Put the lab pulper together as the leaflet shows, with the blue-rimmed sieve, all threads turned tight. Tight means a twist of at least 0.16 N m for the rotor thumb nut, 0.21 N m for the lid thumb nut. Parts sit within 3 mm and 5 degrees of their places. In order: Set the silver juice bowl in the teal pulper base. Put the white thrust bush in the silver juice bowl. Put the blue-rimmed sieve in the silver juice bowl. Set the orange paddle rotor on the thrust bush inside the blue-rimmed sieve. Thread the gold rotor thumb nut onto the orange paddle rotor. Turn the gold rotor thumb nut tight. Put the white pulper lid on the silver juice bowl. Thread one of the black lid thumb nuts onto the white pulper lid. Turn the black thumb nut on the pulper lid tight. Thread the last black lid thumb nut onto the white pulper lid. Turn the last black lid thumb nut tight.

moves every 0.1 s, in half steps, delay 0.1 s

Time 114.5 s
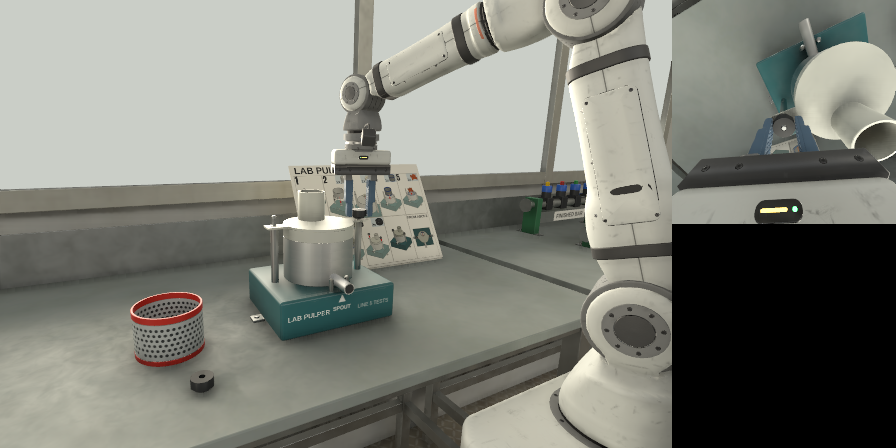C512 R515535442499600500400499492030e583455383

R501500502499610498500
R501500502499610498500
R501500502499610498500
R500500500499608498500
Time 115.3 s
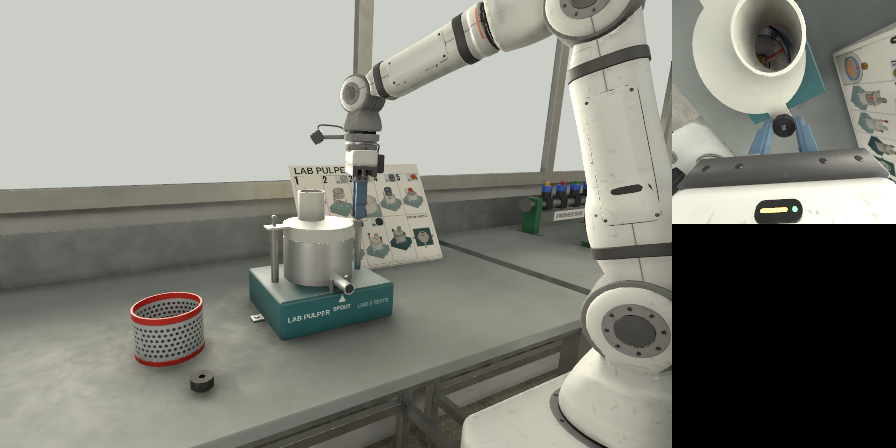C512 R515535442499600500499500600030e583455383

R502500499499564498500
R502500499497524499500
hold
hold
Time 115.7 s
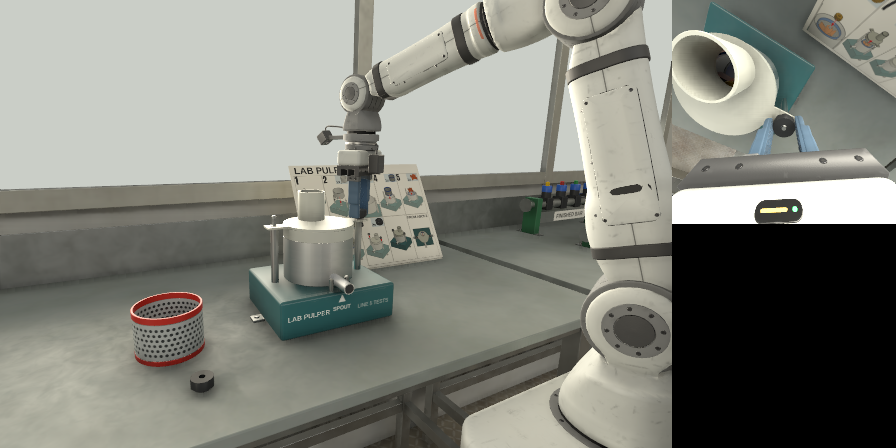C512 R515535442499600500547500588030e583455383

R500500500500500500510
R500500500500500500509
hold
hold
R502500499498492501500
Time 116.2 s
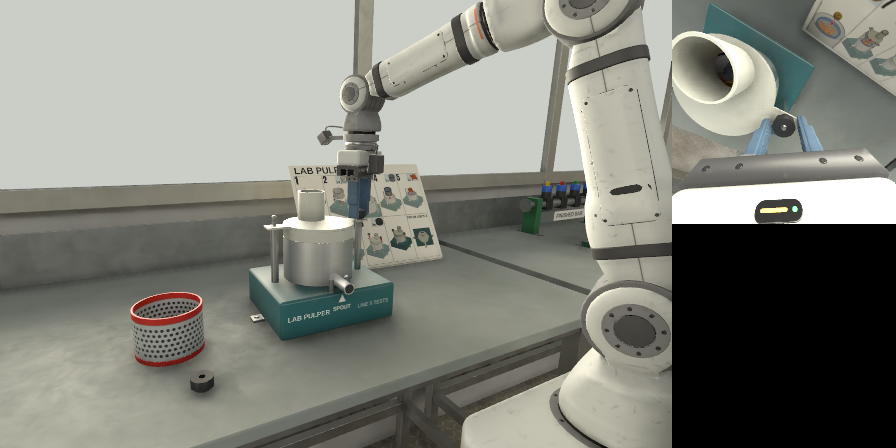C512 R515535442499600500547500588039e583455383

R500500500500454500500
R500500500500412500500
R500500500500394500500
R500500500500392500500
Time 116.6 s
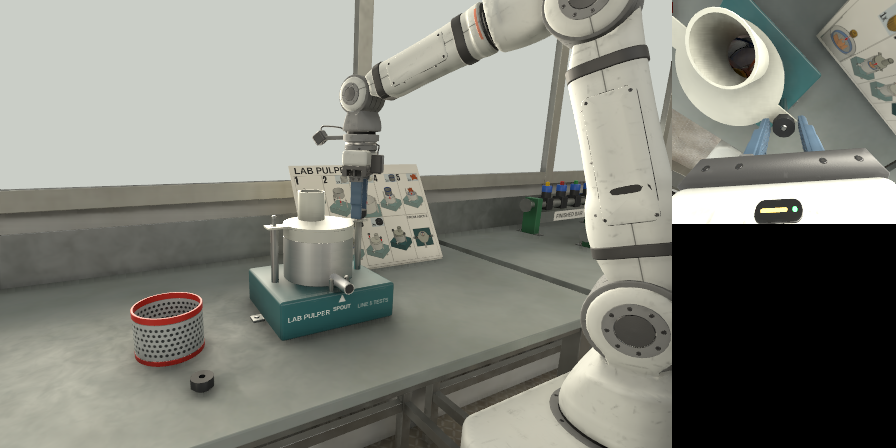C512 R515535442500600500515501599039e583455383

R500500500500390500500
R500500500500390500500
R500498500499390503500
R500498500499390503500
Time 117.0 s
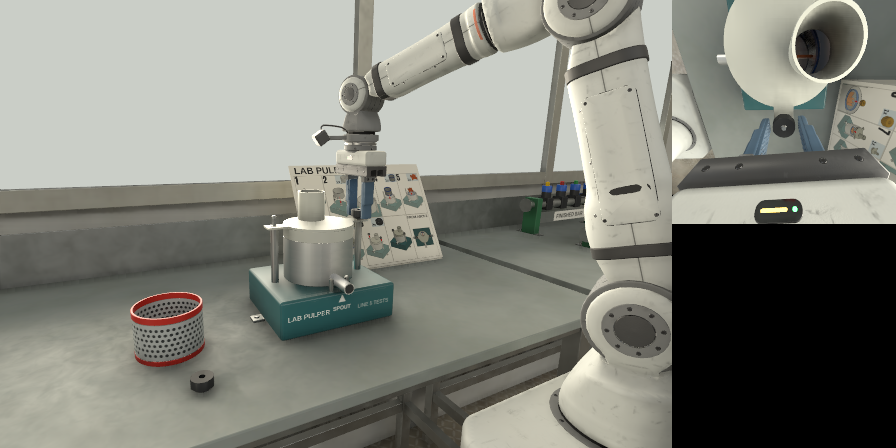C512 R515535442500600500438500578039e583455383

R500500500500390500500
R500500500500390500500
R500500500500390500500
R502500499501390502500
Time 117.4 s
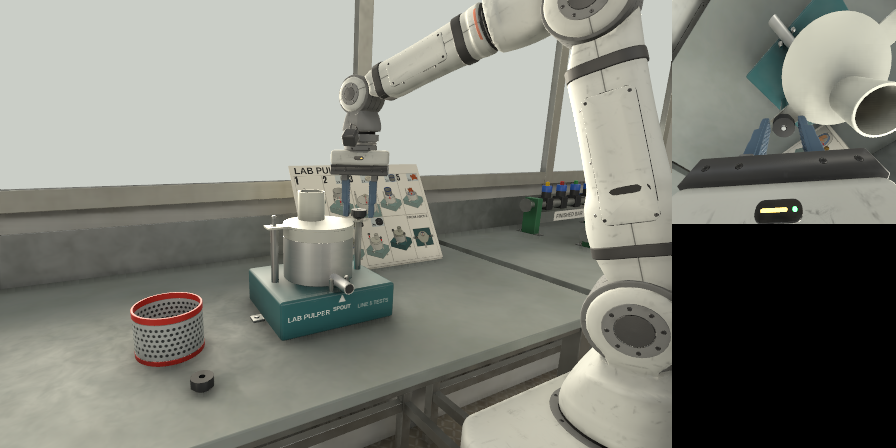C512 R515535442500600499400500507039e583455384

R500500500501392502500
R500498500500392500500
R500500500500390500500
R500500500500390500500
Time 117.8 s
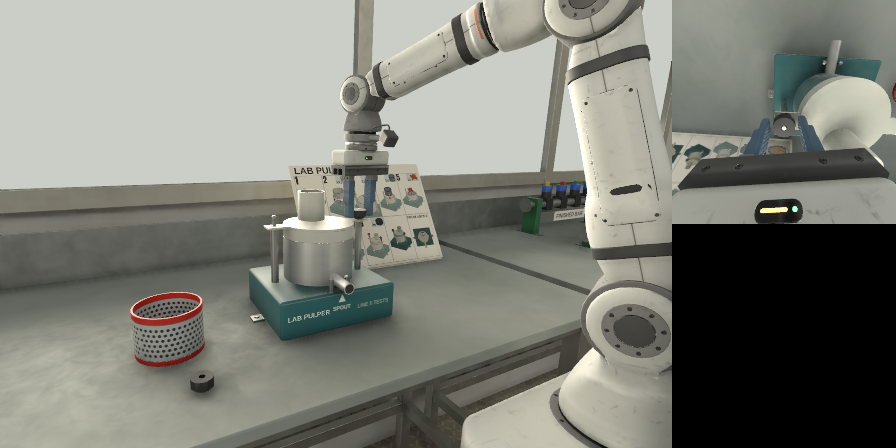C512 R515535442499600499427499432039e583455383

R500500500500390500500
R500500500500390500500
R500500500501390502500
R500500500501390502500
